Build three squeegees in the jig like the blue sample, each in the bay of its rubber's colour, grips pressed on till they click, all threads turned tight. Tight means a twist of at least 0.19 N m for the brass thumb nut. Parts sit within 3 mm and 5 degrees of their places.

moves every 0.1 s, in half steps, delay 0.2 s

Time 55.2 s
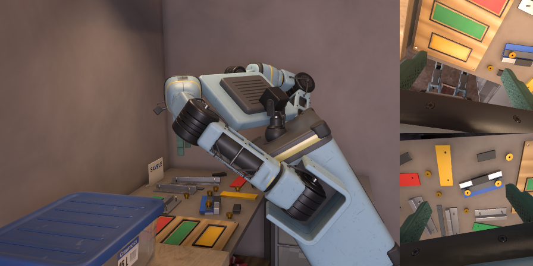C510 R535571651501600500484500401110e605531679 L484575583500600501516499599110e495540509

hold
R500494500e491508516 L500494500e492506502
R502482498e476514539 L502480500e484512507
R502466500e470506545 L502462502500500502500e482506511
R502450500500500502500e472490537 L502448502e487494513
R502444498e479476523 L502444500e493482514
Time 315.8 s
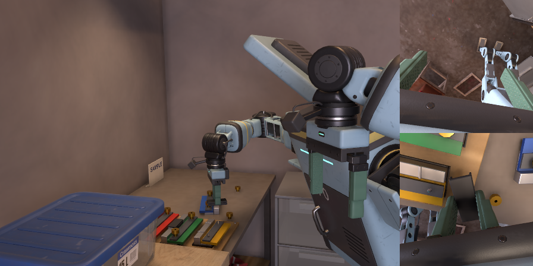C510 R509627592500600500468500595028e559567652 L552560407500600500479500598110e608541369

R473502431500402500500
R471508431500412500500e426502463
R471518433500428500500
R474528441500456502500
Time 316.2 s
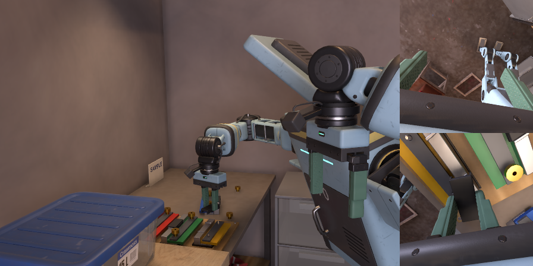C510 R503628578500600500414500552028e543568645 L552560407500600500479500598110e608541369

R482534453498482500500
R491522474498496500500
hold
R500500500
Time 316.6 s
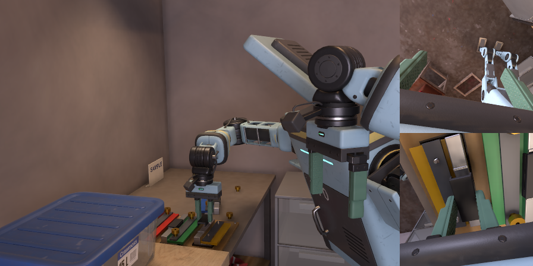C510 R499633567500600500406500533028e533570638 L552560407500600500479500598110e608541369

hold
R500502500
R502506504
R504512508500498500500
R502514506
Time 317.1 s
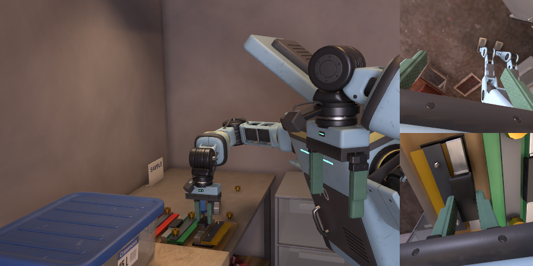C510 R499634567500600500406500533028e533570638 L552560407500600500479500598110e608541369

R500512502
R500512500
R500512500
R500514502
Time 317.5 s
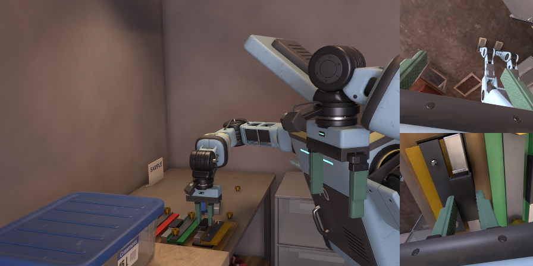C510 R500636568500600499405500532028e533571639 L552560407500600500479500598110e608541369

R500514502
R500508500
R502506502502500500500
hold
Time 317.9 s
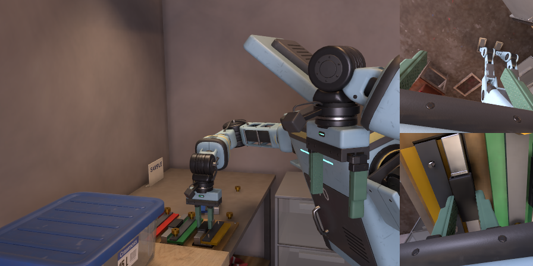C510 R500639568500600499405500532028e533572638 L552560407500600500479500598110e608541369

hold
R502514502
R502522502
R502530502
R502536502
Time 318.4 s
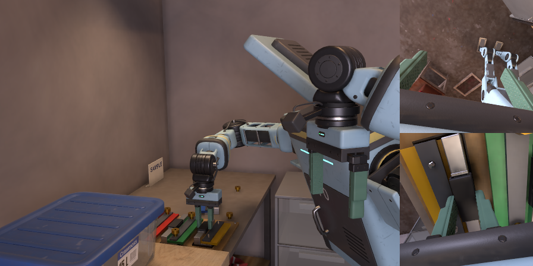C510 R500639568499600500405499532028e533572638 L552560407500600500479500598110e608541369

hold
hold
hold
hold
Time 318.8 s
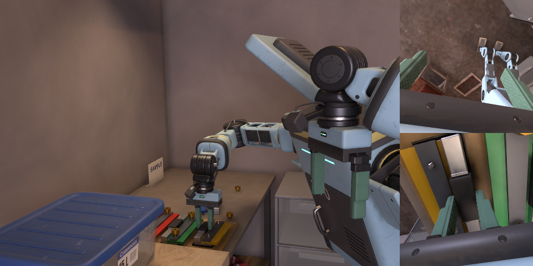C510 R500639568499600500405499532028e533572638 L552560407500600500479500598110e608541369

hold
R502528502
R502518502
R502512502
R502504502
R502500502
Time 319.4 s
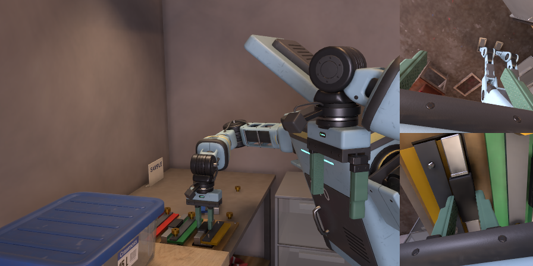C510 R500639568499600500405499532028e533572638 L552560407500600500479500598110e608541369

R502496502
R502494502
hold
hold
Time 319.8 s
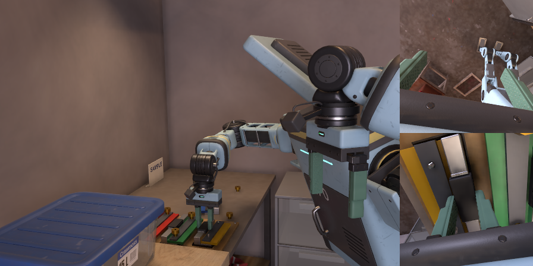C510 R500639568499600500405499532028e533572638 L552560407500600500479500598110e608541369

hold
R500500502
R500502502502500498511
hold
hold
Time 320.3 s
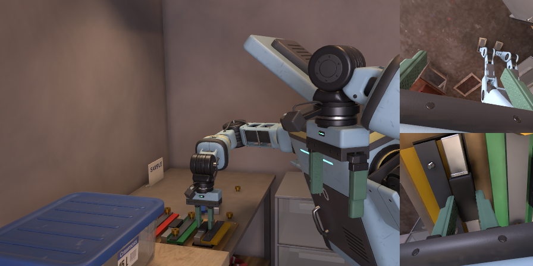C510 R500639568500600500405500532033e533572638 L552560407500600500479500598110e608541369

R500502500
hold
hold
R500500500
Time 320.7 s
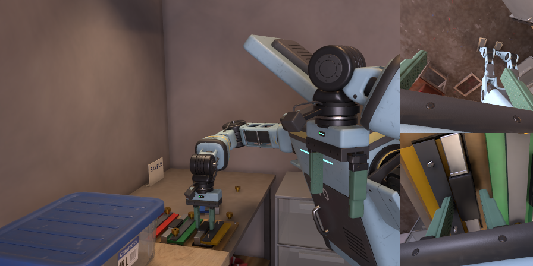C510 R500639568500600500405500532039e533572638 L552560407500600500479500598110e608541369

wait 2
R500474500
R502452506498500500505
R514452541498498500500
R527468579500494500500
R534484604500494500500
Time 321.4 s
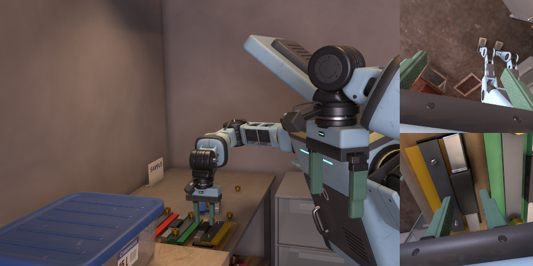C510 R500632570500600500405500532044e537570641 L552560407500600500479500598110e608541369

R537496614500494500500
R537500614500492500500
R535500614500492500500
R537500616502492500500e613494523
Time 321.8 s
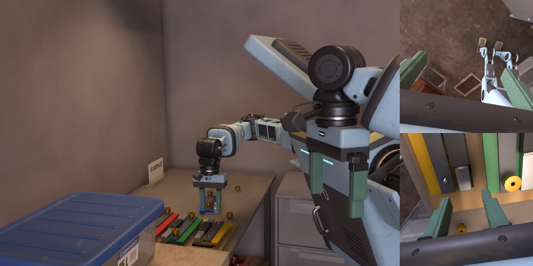C510 R507629592499600499404500527044e561567653 L552560407500600500479500598110e608541369

R537500616502492500500e608498513
R537500616500492500500e600498504
R539500616500494500500e590494498
R539500616500494500500e580494493
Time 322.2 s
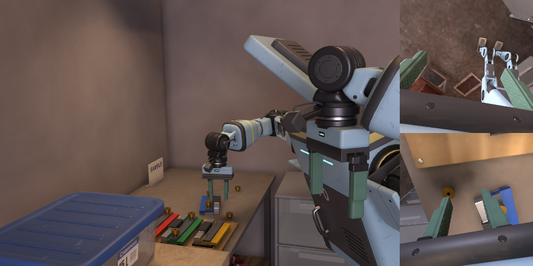C510 R515629617499600500402499522044e585565656 L552560407500600500479500598110e608541369

R537500616502492500500e566494491
R537500614502492498500e556496490
R537498616502492500500e550496490
R537500614500492500500e538498492
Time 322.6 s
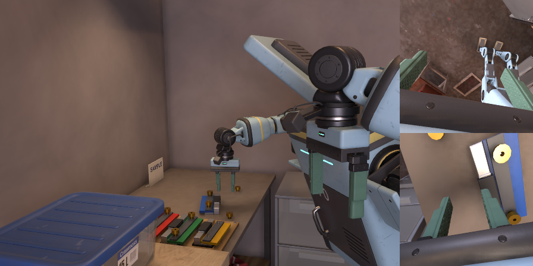C510 R522629642500600500401500517044e601564654 L552560407500600500479500598110e608542369

R539500616502492500500e528500493
R537500614502492500500e520500495
R535500610502492500500e508500498
R532500595500494500500e500502500
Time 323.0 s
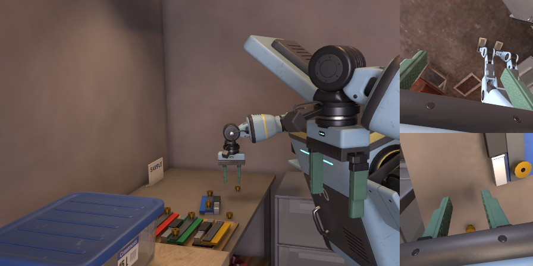C510 R530629666500600500401500511044e607564652 L552560407500600500479500598110e608541369

R523500571500496500500e494502502
R510500538e494502502
R503498512502498500500
R500500500
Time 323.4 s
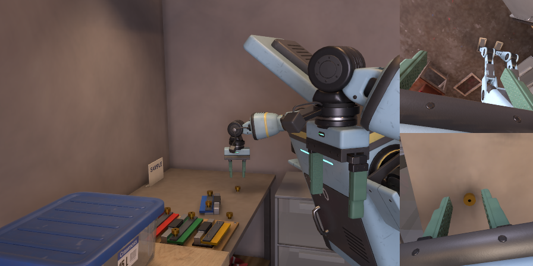C510 R536629685499600499400499507044e607565652 L552560407500600500479500598110e608541369

hold
R500504502
R501528514
R503552526
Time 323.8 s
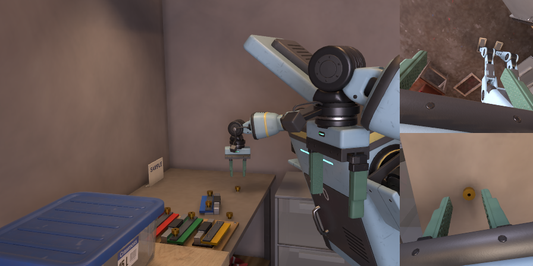C510 R536629685499600500400499507044e607564652 L552560407500600500479500598110e608541369

R503556528
R501550520502500498500
R502544510e486514503
R500536504
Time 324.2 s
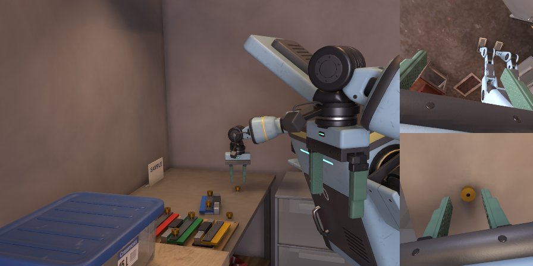C510 R537639690500600499400500507044e603566653 L552560407500600500479500598110e608541369

R500520502
hold
R500502500
R500500500500500500460
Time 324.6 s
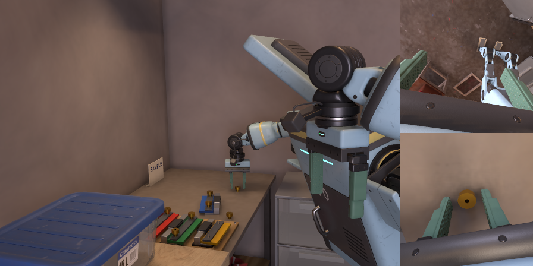C510 R536645691500600500400500507044e602568654 L552560407500600500479500598110e608541369

R500500500500500500460
R500500500500500500460
R500500500500500500473
hold
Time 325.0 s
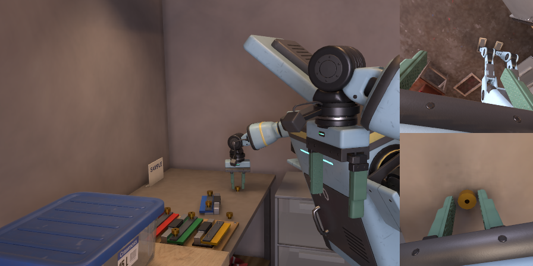C510 R536645691500600500400500507024e602568654 L552560407500600500479500598110e608541369

hold
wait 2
R500474500
R500446498
R499424488500496500500e520484495
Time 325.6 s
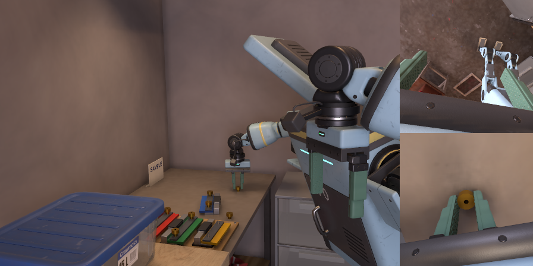C510 R536643691500600500400500507023e602567654 L552560407500600500479500598110e608541369

R493414474498488500500e520488495
R484438441498470500500e518490495
R476474411500452500500e518494495
R471496393500444500500e506498498
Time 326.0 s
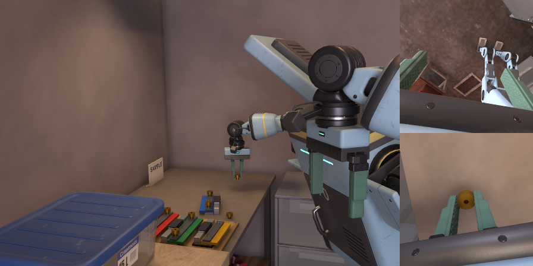C510 R535628685500600500400500496023e606564653 L552560407500600500479500598110e608541369

R471500391498444500500e500498500
R471504391498444500500e494500502
R471502391498444500500e480500505
R471502391498444500500e474500507
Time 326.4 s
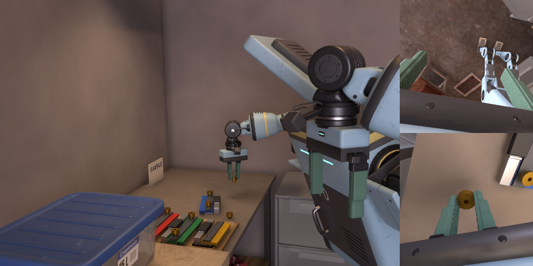C510 R529628661500600501411500455023e607564652 L552560407500600500479500598110e608541369

R471502391500444500500e464502508
R471504391500444500500e458504510
R471502391498444500500e448502510
R471502391498444500500e432504507
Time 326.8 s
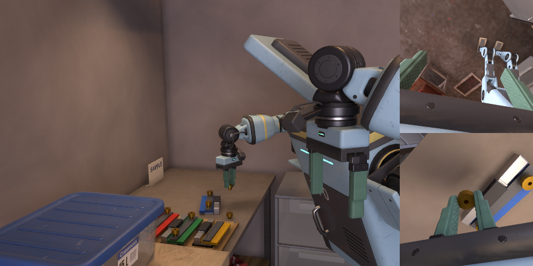C510 R524628638500600501437500423023e600564654 L552560407500600500479500598110e608541369

R471502391498442500500e422506505
R471500393500444500500e414506502
R473502389500444500500e404508498
R473502389500444500500
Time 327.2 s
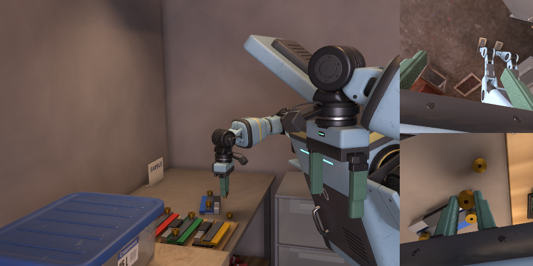C510 R518628614500600500474500403023e583565656 L552560407500600500479500598110e608541369

R471502393498444500500
R471504393498444500500
R473502389500444500500
R473502391500446500500
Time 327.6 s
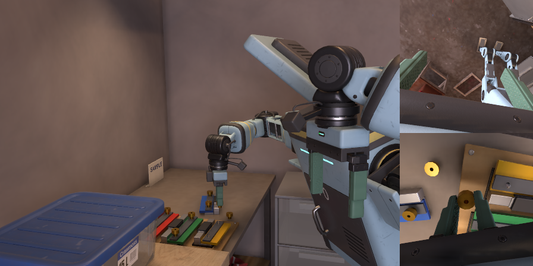C510 R512629591500600500517500401023e560567652 L552560407500600500479500598110e608541369

R473502393498444500500
R473502393498444500500
R475502393500446500500e399506426
R478500409500454500500e417498428
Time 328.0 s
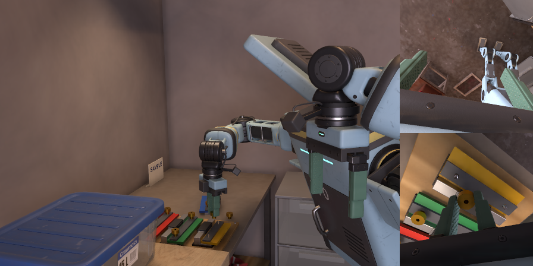C510 R506629568500600500555500417023e535570640 L552560407500600500479500598110e608541369

R483500433500466500500
R489500466500482500500
R496500490
hold
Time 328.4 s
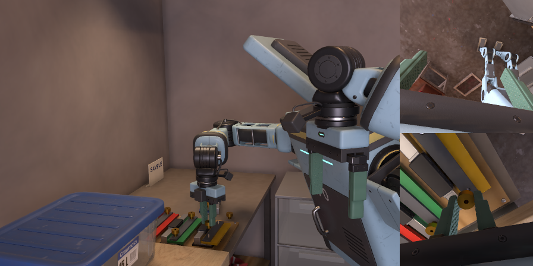C510 R502629553500600501575500434023e522570628 L552560407500600500479500598110e608541369

hold
R500514502
R500526502
R500526502
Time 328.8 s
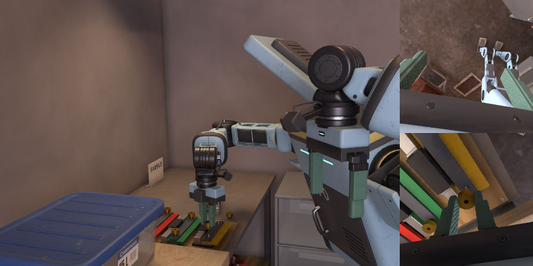C510 R502630553500600500575500434023e522570628 L552560407500600500479500598110e608541369

R498518502
R500514500
R500514500
R500510500
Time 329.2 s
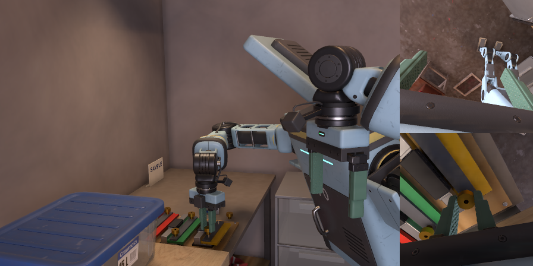C510 R502635553500600500575500434023e522572628 L552560407500600500479500598110e608541369

R500504502
hold
hold
R500504502500548500504
R500504502500596502500
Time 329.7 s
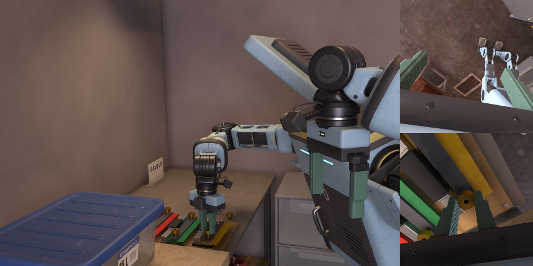C510 R502636553500600500575500434023e522573628 L552560407500600500479500598110e608541369

R500504502500616502500e502504500
R500504502500620500500
R500504502500620500500
R500504502500622500500
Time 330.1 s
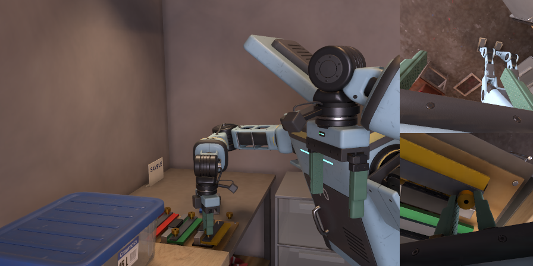C510 R502636553499600500508500400023e522574628 L552560407500600500479500598110e608541369

R500504502500620500500e500504500
R500504500500620500500
R500504500502620500500
R500504500502620500500
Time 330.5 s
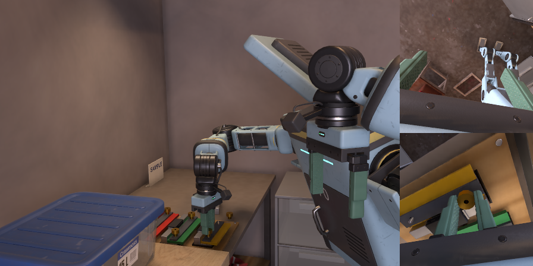C510 R502636553500600500428500431023e522575628 L552560407500600500479500598110e608541369

R500504500500620502500e500504498
R500504500500620502500
R500504500500620500500
R498504500500620500500
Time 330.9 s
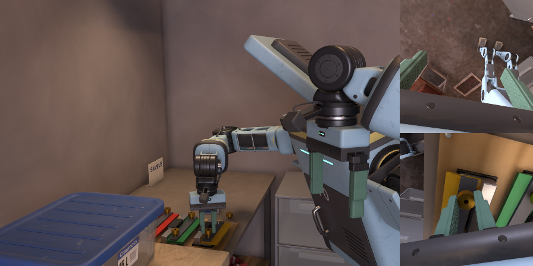C510 R502636553500600501401500512023e523576628 L552560407500600500479500598110e608541369

R498504500502620502500e498502498
R498504500502622502500
R498504500500620502500
R498504502500620502500
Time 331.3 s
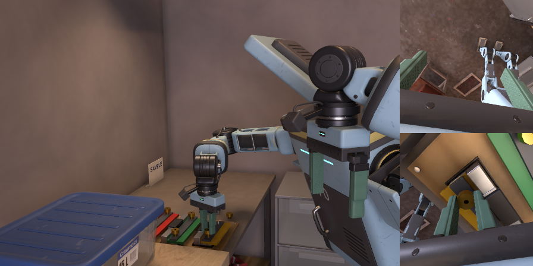C510 R503636553500600501437499577023e523577628 L552560407500600500479500598110e608541369

R498504502502618500500
R498504502502620500500e500504500
R498504502502620502500
R498504502502620502500
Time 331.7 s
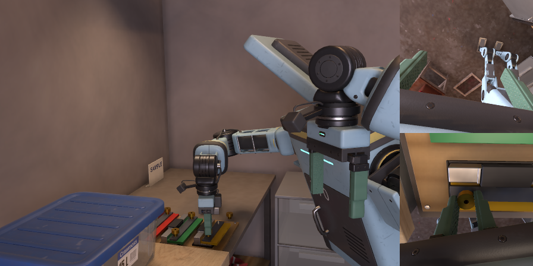C510 R503636553501600500530500595023e523579628 L552560407500600500479500598110e608541369

R498504502502618502500
R498504502502612500500e502506502
R498504502500572500500
R500504502500528500500
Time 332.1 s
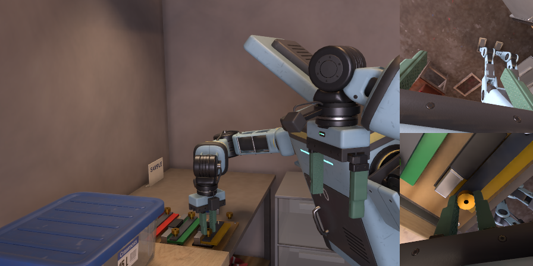C510 R502636553500600500592500540023e523581628 L552560407500600500479500598110e608541369

hold
hold
R500504504500502500510
hold
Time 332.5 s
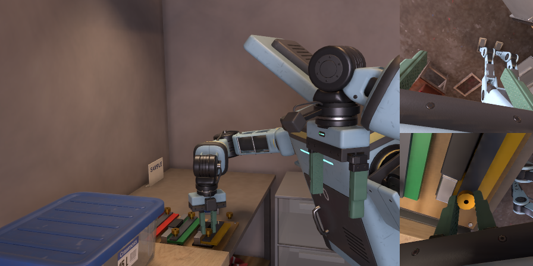C510 R502636553500600500596500529023e523581628 L552560407500600500479500598110e608541369

R498500500500500500500
hold
R500498500500492500500
R500498500500454500500
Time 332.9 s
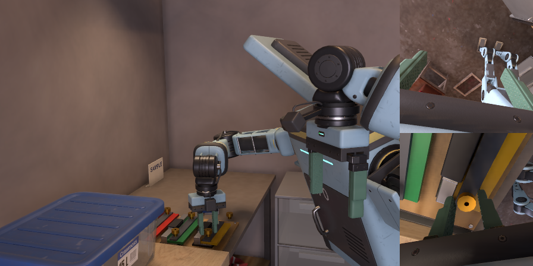C510 R502636553500600500596500528033e524581628 L552560407500600500479500598110e608541369

R500496500500410500500
R500498500500390500500e496488498
R500500500500388500500
R500500500500386498500
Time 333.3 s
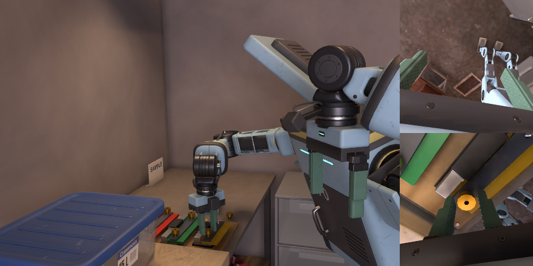C510 R502636553500600500568500574033e523580628 L552560407500600500479500598110e608541369

R502500500500386498500
R500500500500384500500e498490500
R500500500500386500500
R500498500500386500500
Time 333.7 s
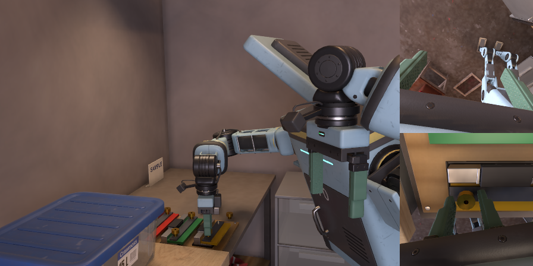C510 R502636553500600501490499599033e523578628 L552560407500600500479500598110e608541369

R500500500500386498500
R498500500500386498500
R500500500498386500500e500490502
R500500500498386500500
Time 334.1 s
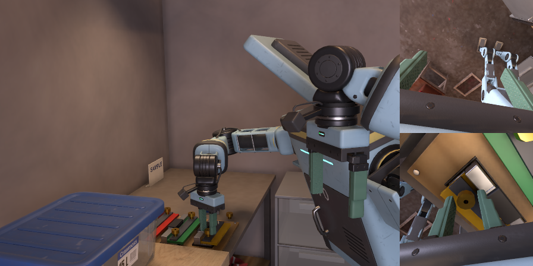C510 R502636553500600501418499558033e522578628 L552560407500600500479500598110e608541369

R500500500500386500500
R500500500500386498500
R500500500500386498500e500490500
R500500500500386500500
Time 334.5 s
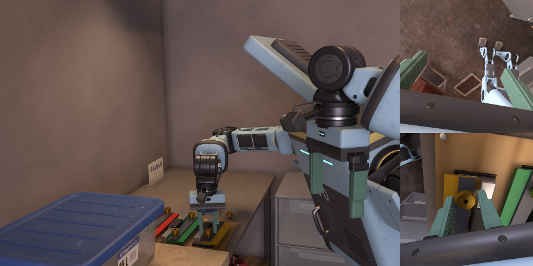C510 R502636553499600501401499488033e522576628 L552560407500600500479500598110e608541369

R500500500500388500500
R500502500500386498500
R498500500500386498500e498492502
R500500500500386500500
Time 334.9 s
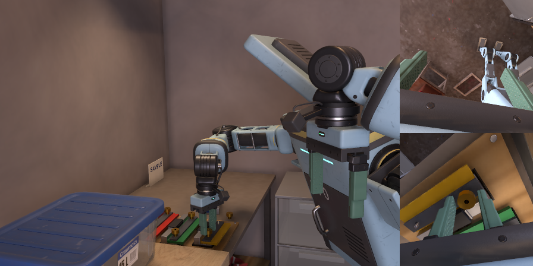C510 R502636553500600501452500412033e522575628 L552560407500600500479500598110e608541369

R502500500500386500500
R500498500498386500500
R500500500500384498500e500492502
R500500500500386498500
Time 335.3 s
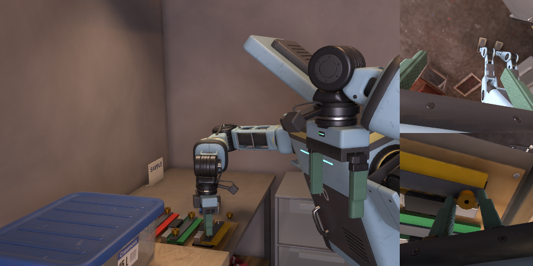C510 R502636553499600500534500406033e523574628 L552560407500600500479500598110e608541369

R500500498500394500500
R500502500500432500500
R500502500500474500484
hold
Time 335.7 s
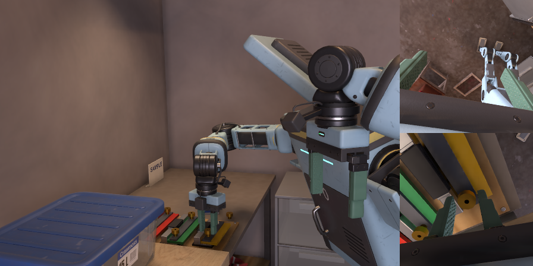C510 R502636553500600500587500451033e522573628 L552560407500600500479500598110e608541369

R500500500500500500500
hold
R500500500500508500500
R500500500500548500500e498494498
